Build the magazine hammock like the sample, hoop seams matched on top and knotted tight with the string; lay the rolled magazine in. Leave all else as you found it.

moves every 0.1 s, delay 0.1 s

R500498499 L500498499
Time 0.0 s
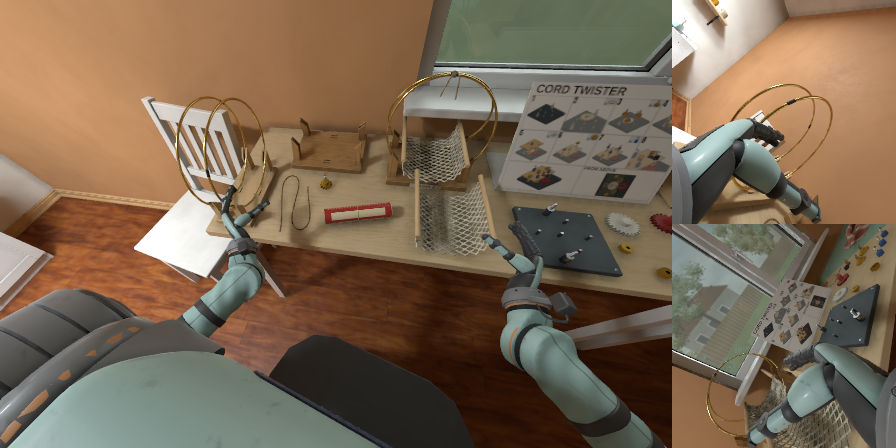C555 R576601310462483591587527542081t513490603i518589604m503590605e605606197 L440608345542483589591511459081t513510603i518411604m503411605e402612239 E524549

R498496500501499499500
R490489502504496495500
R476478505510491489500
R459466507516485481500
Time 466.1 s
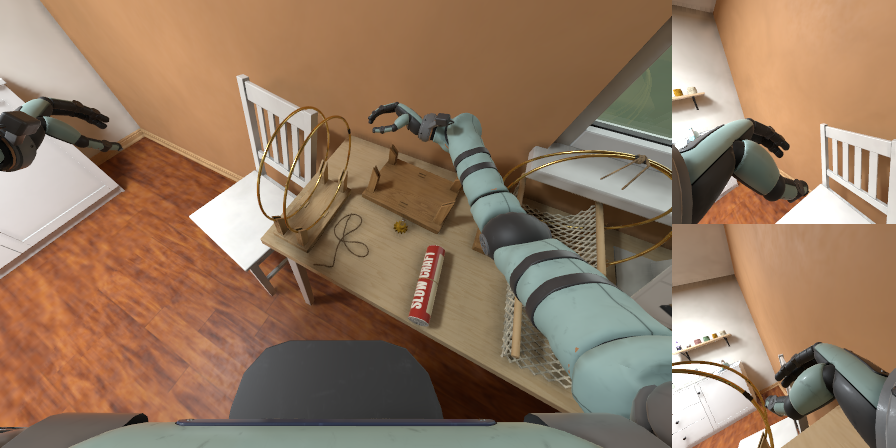C557 R524592383405527483476477594021t512522604i517556605m504556606e573585296 L403563335536575556556530423044t512489605i518432605m503433606e366568233 E500550

hold
hold
hold
R502499497501504500500
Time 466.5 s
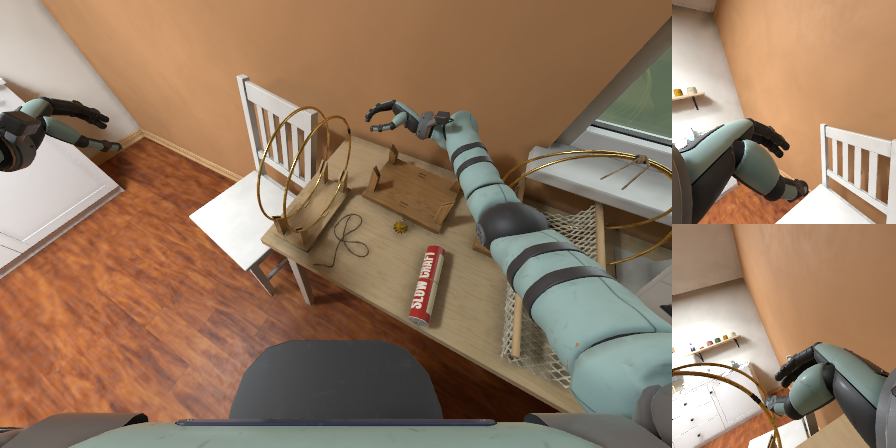C557 R523591382405525479473475593021t512522604i517556605m504556606e571583298 L403563335536575556556530423044t512489605i518432605m503433606e366568233 E500550

R503500495502507501500
R501501493502509502500
R496501493503509503500
R489502494502506502500
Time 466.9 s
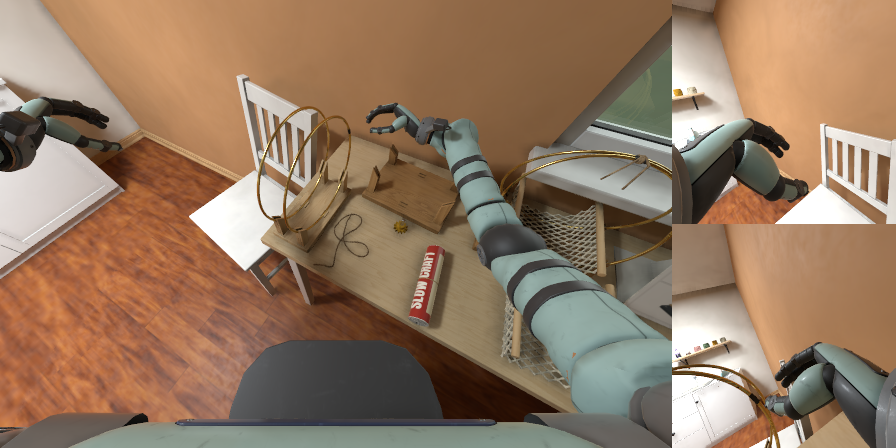C557 R523591381403524490483472595021t512522604i517556605m504556606e574591292 L403563335536575556556530423044t512489605i518432605m503433606e366568233 E500550

R483503496501502501500
R481504497
R481503497500500501500
R482502498
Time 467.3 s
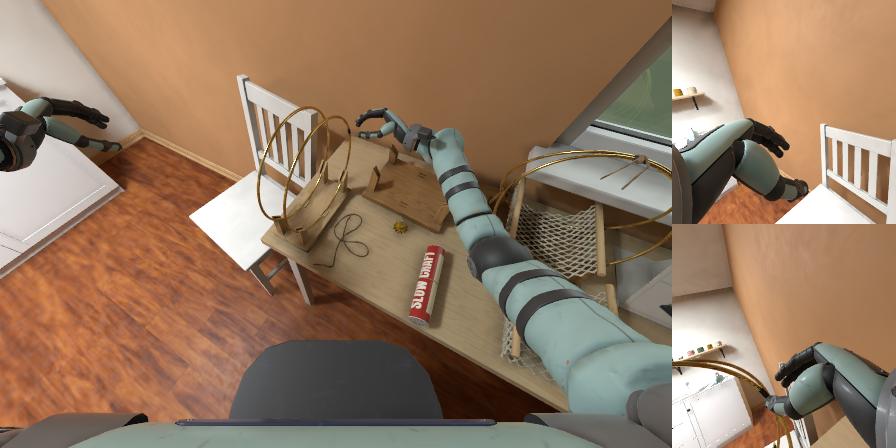C557 R515593380403522494487471595021t512522604i517556605m504556606e571596289 L403563335536575556556530423044t512489605i518432605m503433606e367568233 E500550

R484502497
R492500498
R498499498
hold
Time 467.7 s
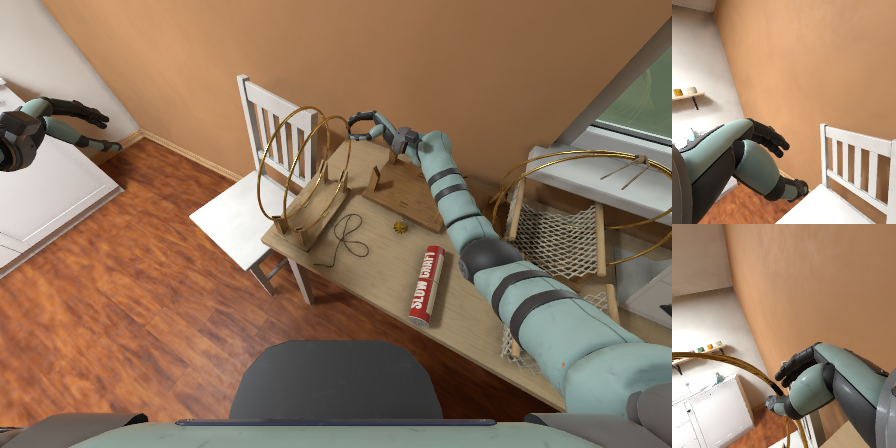C557 R510594380403522494487471595021t512522604i517556605m504556606e567597289 L403563335536575556556530423044t512489605i518432605m503433606e367568233 E500550

Rt501502500i500497500m500496500
Rt501505500i500494500m500494500
hold
Rt500504500i500494499m500494499
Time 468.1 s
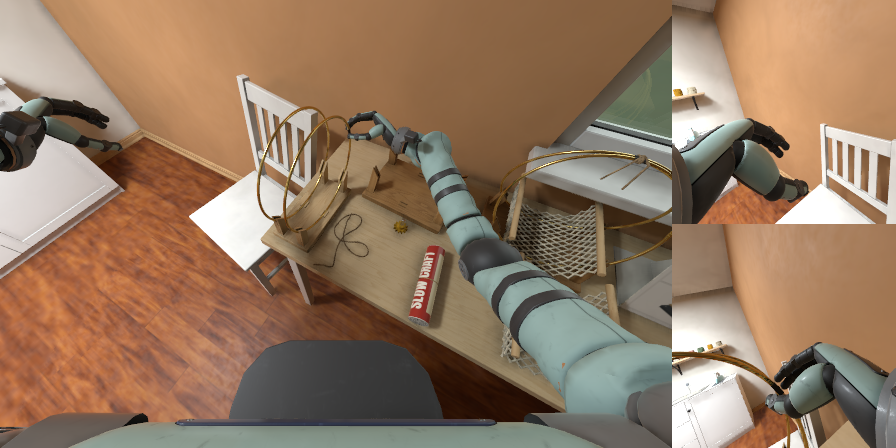C557 R510595380403522494487471595017t513524604i517554606m504553606e567597289 L403563335536575556556530423044t512489605i518432605m503433606e366568233 E500550

Rt500504500i500494499m500494499
Rt500504500i500495500m500494500
Rt500504500
Rt500504500i500496500m500495500
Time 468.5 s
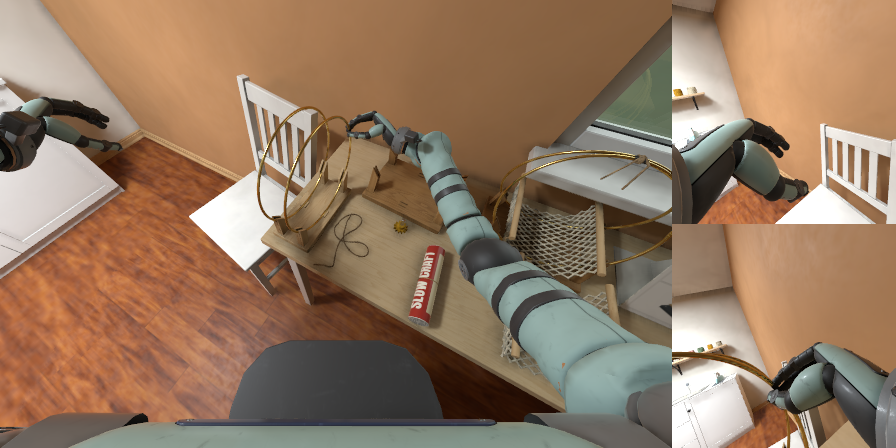C557 R510595380403522494487471595005t513529604i517546605m504546605e567597289 L403563335536575556556530423044t512489605i518432605m503433606e366568233 E500550

Rt499500500m500499499
Rt500504499i500497499m500498499
Rt501508497i500495498m500497498
Ri500496498
Rt501509497i500495498m500496498
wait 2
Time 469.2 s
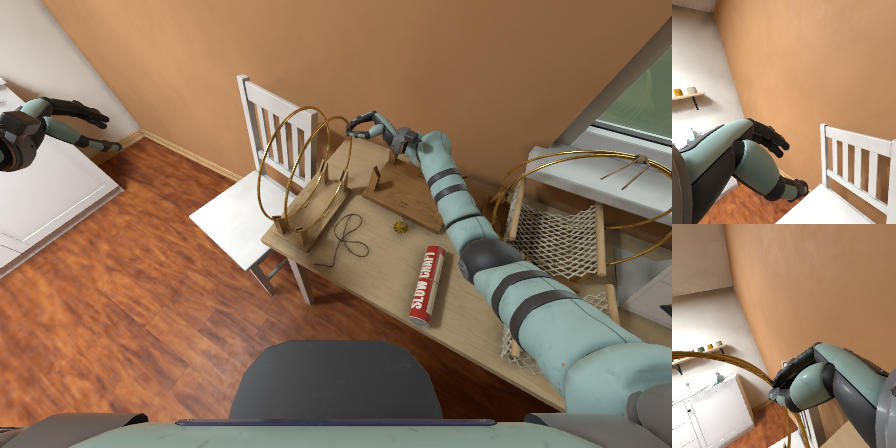C557 R510595380403522494487471595000t513531604i518544605m503544605e567597289 L403563335536575556556530423044t512489605i518432605m503433606e367568233 E500550

R501497499501500499500m500497499
R501496498502500499500
R501493497503500499500
R500491496504500498500
R499489495506499496500
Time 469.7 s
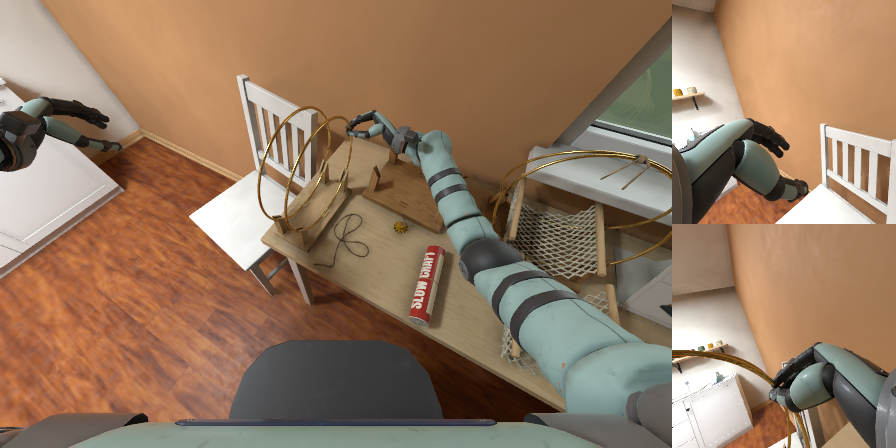C557 R509594379403523494487468594000t512532604i518543605m503544605e568597289 L403563335536575556556530423044t512489605i518432605m503433606e367568233 E500550

R498487494507499495500
R498485493509499494500
R497484491510498493500t502506498
R496482489511498493500
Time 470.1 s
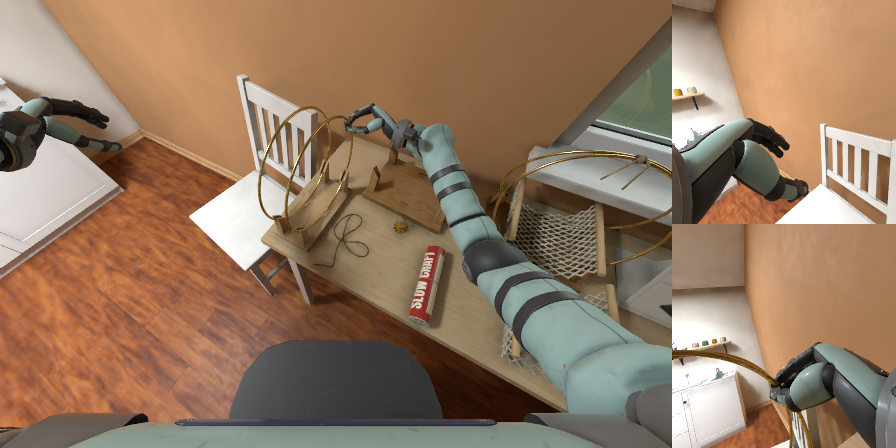C557 R508589377405531496483460590000t512533603i518543605m503542605e569597288 L403563335536575556556530423044t512489605i518432605m503433606e367568233 E500550

R495481488513498492500
R494481487514498491500
R493481486514498490500
R492482484514498490500
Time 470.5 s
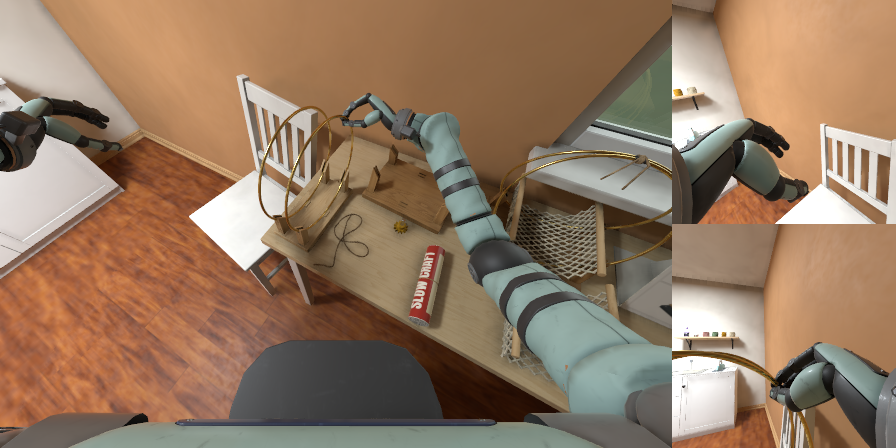C557 R505582373410544501475446580000t513533603i518542605m503542604e572597288 L403563335536575556556530423044t512489605i518432605m503433606e367568233 E500550

R492483483514499490500
R491485483514499490500
R491486483514498490500
R490488482514498490500
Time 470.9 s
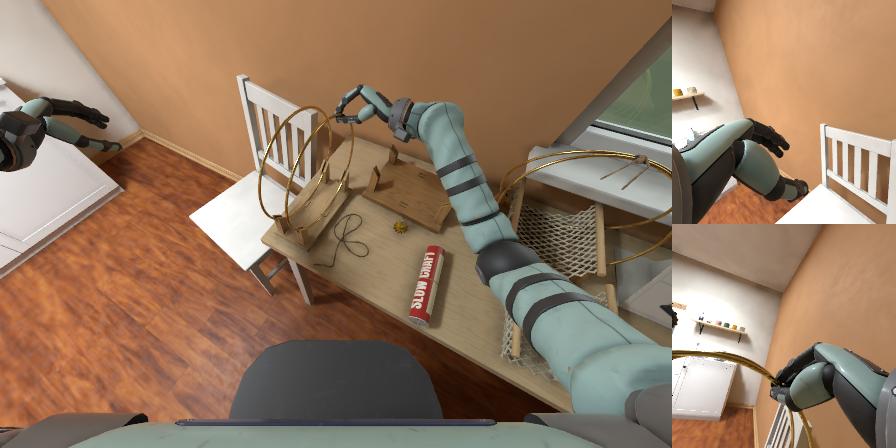C557 R501576367418557510464435567000t513534603i518542604m503542604e575597287 L403563335536575556556530423044t512489605i518432605m503433606e366568233 E500550

R491488481514499490500
R491487481513499490500
R491485482512499491500
R491482483511499492500
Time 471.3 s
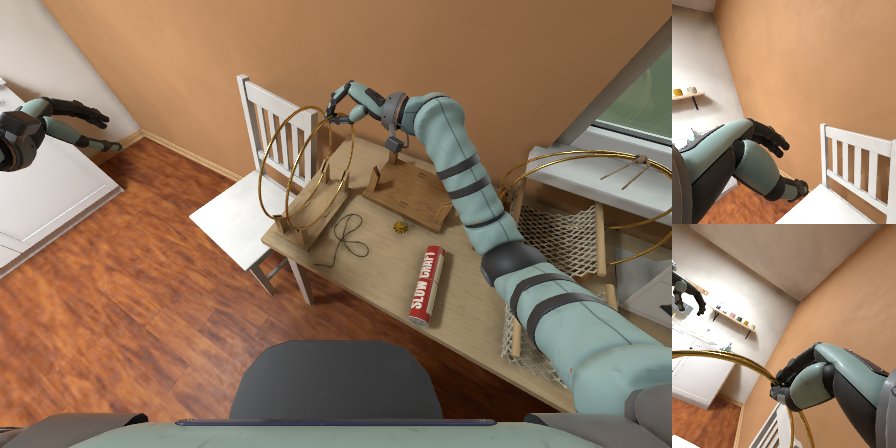C557 R497572359428566522452430552000t513534603i518542604m503542604e577596287 L403563335536575556556530423044t512489605i518432605m503433606e366568233 E500550

R493478484510500493500
R495475485508502494500
R496472484506503494500
R499469484505505495500
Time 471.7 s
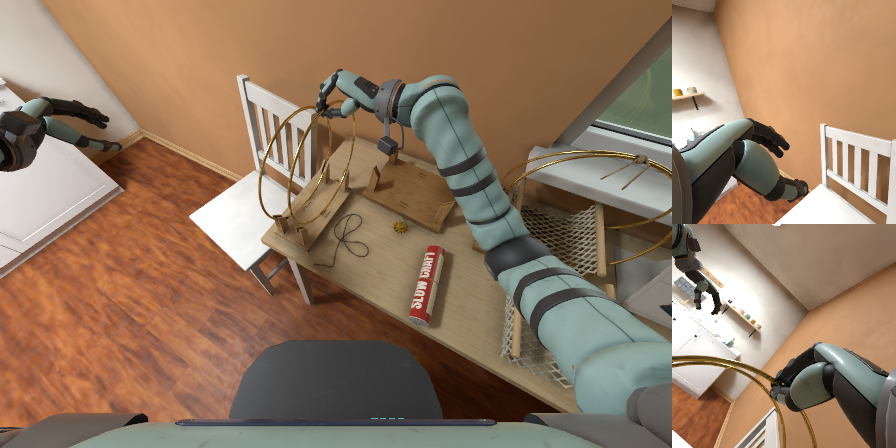C557 R494564353436569533444429542000t513534603i518542604m503542604e577593289 L403563335536575556556530423044t512489605i518432605m503433606e366568233 E500550

R501467484504507497500e496488509
R503464485503508498500e494488510
R505463485502510499500
R507464484500512500500t501504499
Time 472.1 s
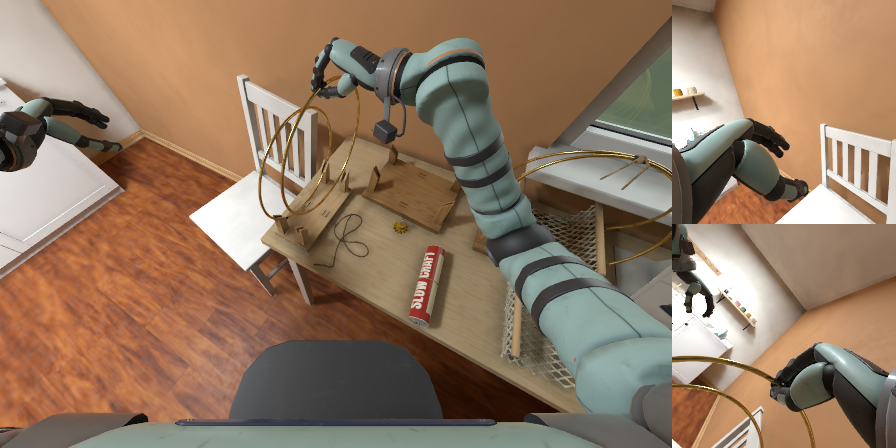C557 R494550347444571543444429543000t513534603i518542604m503542604e576588294 L403563335536575556556530423044t512489605i518432605m503433606e366568233 E500550

R508466484500512500500
R508471484500512500500
R508476485500512500500
R507480487500510500500
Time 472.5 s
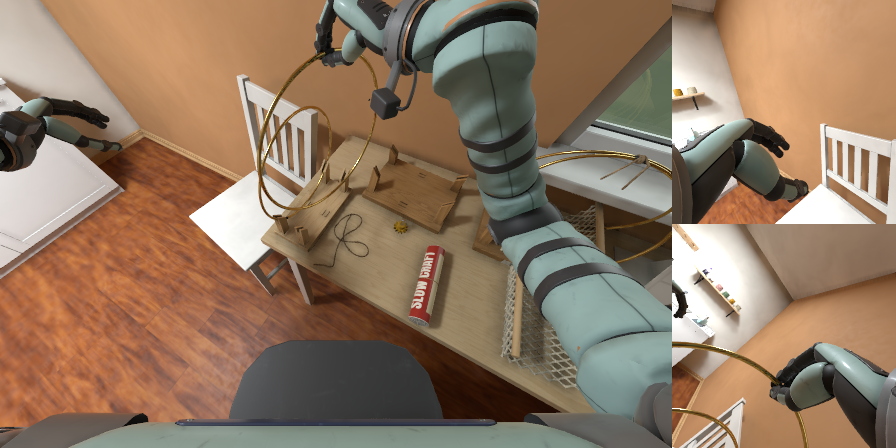C557 R497536341453571553453429553000t513534603i518542604m503542604e575579299 L403563335536575556556530423044t512489605i518432605m503433606e367568233 E500550

R506483488500508500500i499497499
R505486490500507500500
R504489493500506500500
R502492495m500499500
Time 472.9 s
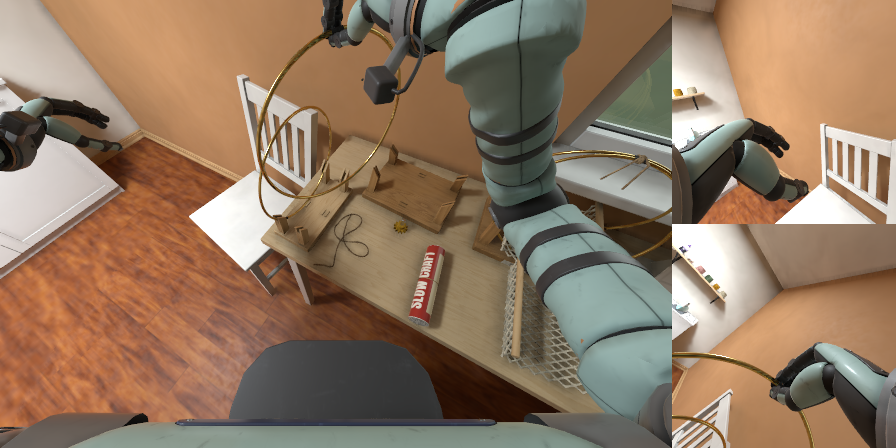C557 R499529337460571558460429559000t513534603i517542604m503542604e573572302 L403563335536575556556530423044t512489605i518432605m503433606e367568233 E500550

R502495496500502500500
Rt501505499
hold
Ri500496499
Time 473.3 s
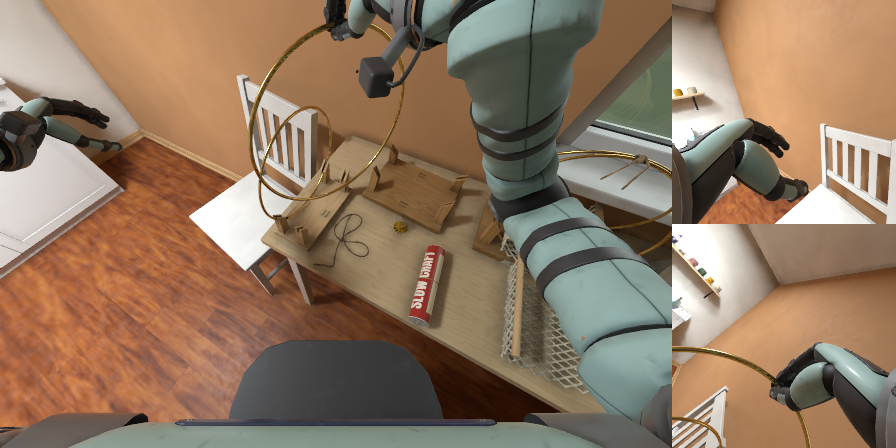C557 R500528336463571560463429560000t513533604i517542604m503541604e572570303 L403563335536575556556530423044t512489605i518432605m503433606e367568233 E500550

Rt501506498m500499499
Lt501500500
Ri500495498m500498499 Lt513495500i500491500m500496500
Lt536476494i502475496m500485501
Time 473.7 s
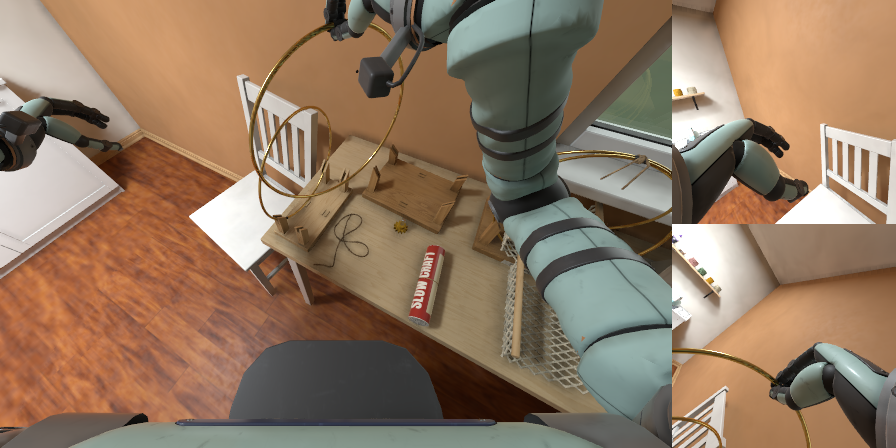C557 R500528336463571560463429560000t513534604i517542605m503541604e572570303 L403563335536575556556530423044t512489605i518432605m503433606e367568233 E500550

Lt545456481i504457484m500463497
Lt533442467i504458479m501451487
Lt506442461i503474484m501458483
Lt488458471i501489491
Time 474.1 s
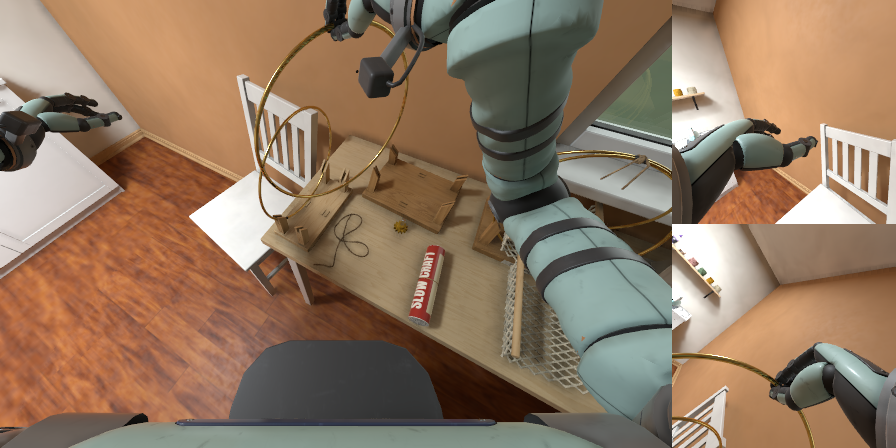C557 R500528336463571560463429560000t513533604i518541605m503540604e572570303 L403563335536575556556530423044t558454591i521394594m503400605e367568233 E500550

Lt487479485i501496495m500489491
Lt492496499i497506506m499500500
Lt497512509i492530519m499531515
Lt491524512i492559523m500573505
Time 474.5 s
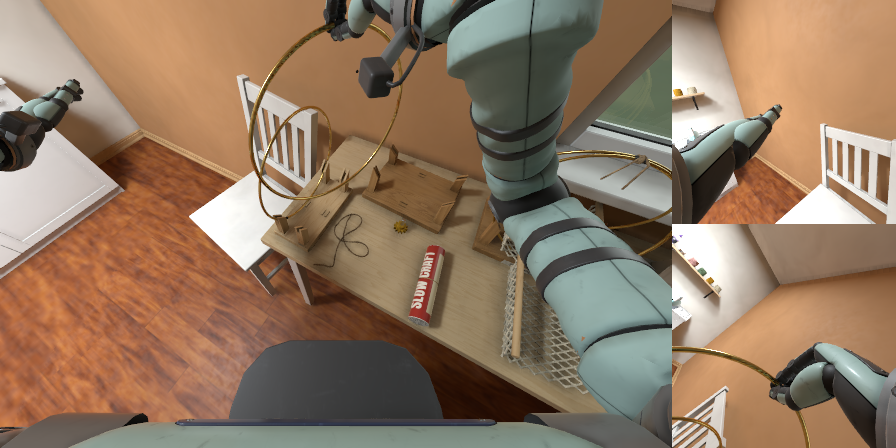C557 R500528336463571560463429560000t513533604i518541605m503540604e572570303 L403563335536575556556530423022t549414563i522383585m504376590e367568233 E500550

Ri500497499m501500500 Lt481535508i495568513m502581476
Lt473538498i499549503m502558461
hold
Rt501505498m500499500 Lt486517495
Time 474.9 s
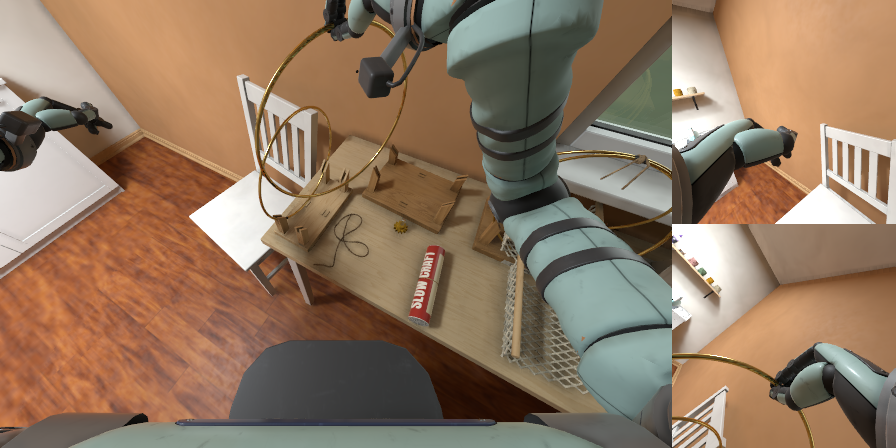C557 R500528336463571560463429560000t513533604i518541605m504541604e572570303 L403563335536575556556530423000t532445573i513449607m504459579e367568233 E500550

Rt501504498i500497499 Lt493508498i500503499m500502494
Rt501505498i499497498 Lt497503498m500500496 B500500499
Rt501506498i499496498m500499499 Li500503499 B501499492
Lt499501499 B501496480
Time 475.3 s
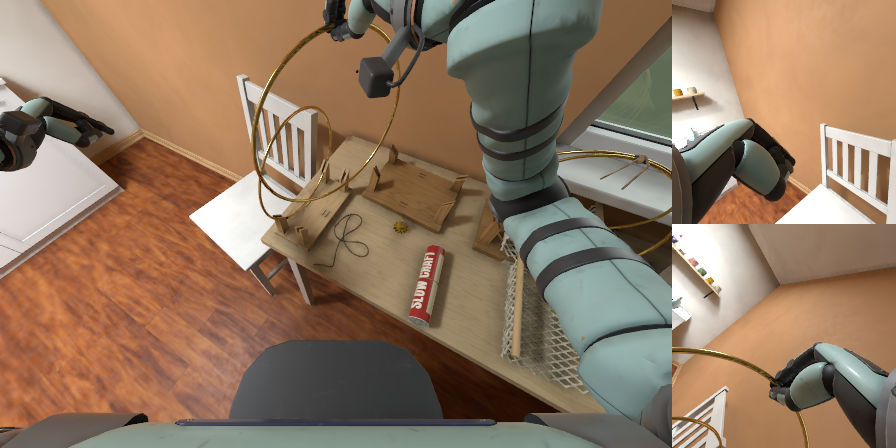C557 R500528336463571560463429560000t513533604i519541605m504540605e572570303 L403563335536575556556530423000t518462569i514457605m505464564e367568233 E500550

B502493466
Li500502499 B503491452
R504498499 Li500501500 B504489441
Li500501500 B504487434
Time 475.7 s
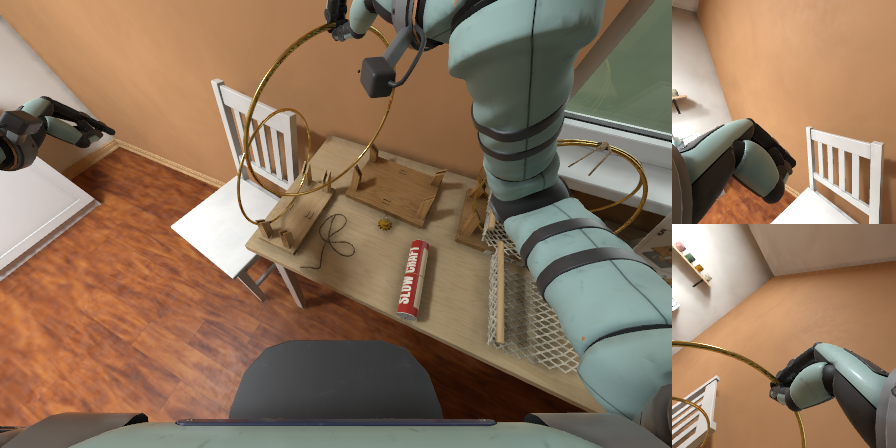C557 R500528336463571560463429560000t513533604i518541604m504540604e573570303 L404563336536575556556530423000t518463568i514459605m505463563e367568234 E500550

Li500501500 B505486430
Li500501500 B505486428
B504486429
Li500499500 B504487434
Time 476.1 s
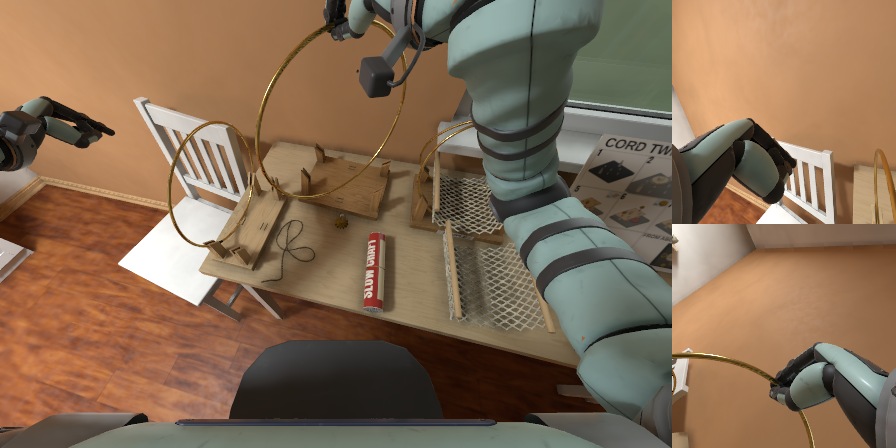C557 R500528336463571560463429560000t513534603i518541604m504540604e572570303 L403563335536575556556530423000t518463568i515460604m505463563e367568233 E500550

B504489442
B503491452
Li500499501 B502493465
B501496479
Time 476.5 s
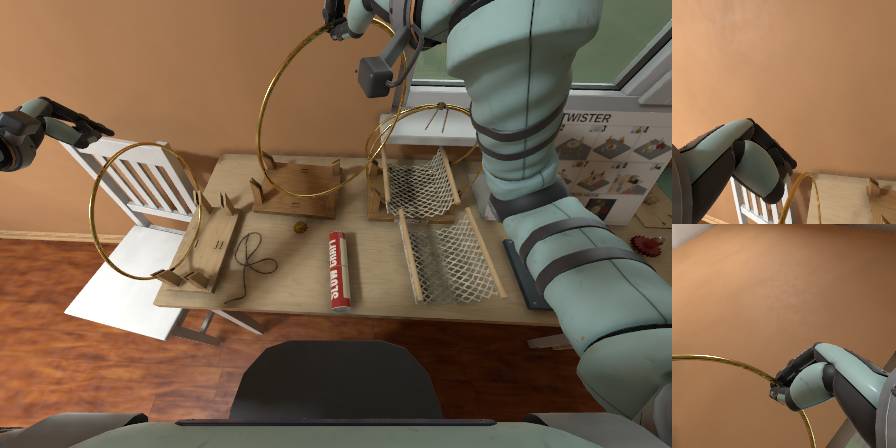C557 R499528336463571560463429560000t513534603i518541604m504540604e571570303 L403563335536575556556530423000t517463568i515462604m505463563e366568233 E500550

hold
hold
hold
hold
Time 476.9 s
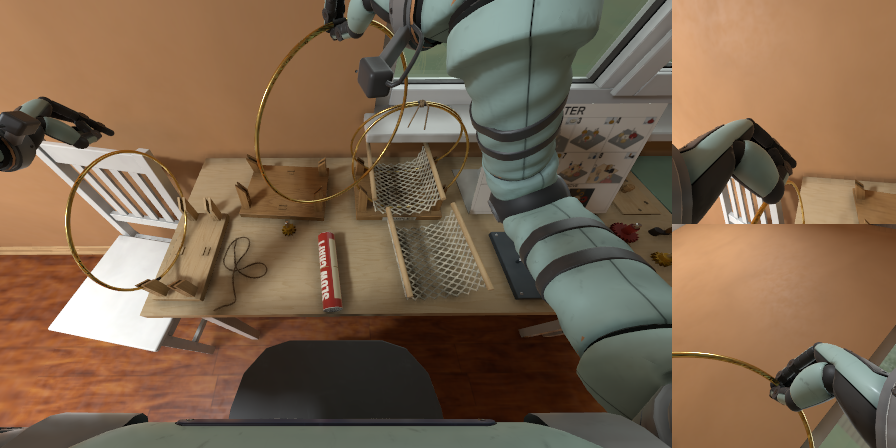C557 R499528336463571560463429560000t513534603i518541604m504540604e571570303 L403563335536575556556530423000t518463568i515460604m505463563e366568233 E500550

hold
hold
hold
hold
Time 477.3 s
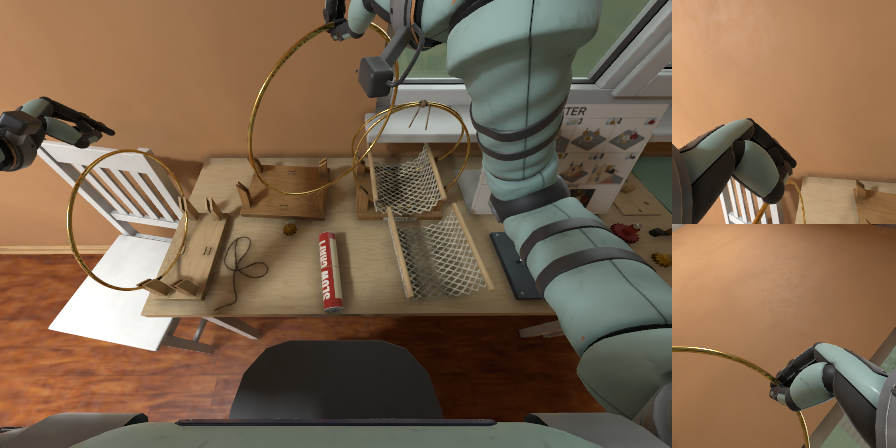C557 R500528336463571560463429560000t513534603i518541604m504540604e572570303 L403563335536575556556530423000t518463568i515460604m505463563e366568233 E500550

R499499498500501500500
R497500498500502500500 L502500499
R493502498500504500500 L508507498501503503500
R489505498500505500500 L515516498502507507500
